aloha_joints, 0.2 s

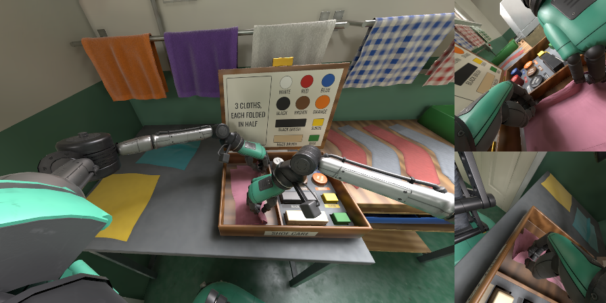R joints 83 25 -91 101 92 -63 -40, 377 59 35, 7 -14 -99, -37 92 -15, 0, tips 17 46 121, 21 61 126, 4 58 125, -12 53 122, -28 55 109. L joints 70 54 -78 95 105 -41 -45, 526 120 33, 7 -18 -98, -36 91 -19, 0, tips 16 -47 121, 21 -60 125, 4 -55 124, -13 -54 122, -28 -55 109. Torso joints 233. Base. Head 26 35. Camera 139 38 490, 65 36 -68, 43 -90 -6
[1.221, 0.947, -1.354, 1.653, 1.841, -0.722, -0.787, 0.00, 0.016, -0.047, 0.121, 0.021, -0.060, 0.125, 0.004, -0.055, 0.124, -0.013, -0.054, 0.122, -0.028, -0.055, 0.109, 1.444, 0.430, -1.591, 1.769, 1.606, -1.091, -0.690, 0.00, 0.017, 0.046, 0.121, 0.021, 0.061, 0.126, 0.004, 0.058, 0.125, -0.012, 0.053, 0.122, -0.028, 0.055, 0.109, 0.233, 0.000, 0.000, 0.000, 0.451, 0.619]

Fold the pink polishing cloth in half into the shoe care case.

[1.222, 0.941, -1.364, 1.642, 1.851, -0.710, -0.802, 0.00, 0.017, -0.062, 0.114, 0.020, -0.046, 0.120, 0.004, -0.051, 0.122, -0.013, -0.053, 0.122, -0.028, -0.055, 0.109, 1.442, 0.430, -1.596, 1.764, 1.600, -1.092, -0.693, 0.00, 0.018, 0.062, 0.114, 0.020, 0.047, 0.120, 0.004, 0.051, 0.122, -0.012, 0.054, 0.122, -0.028, 0.056, 0.109, 0.234, 0.000, 0.000, 0.000, 0.450, 0.619]
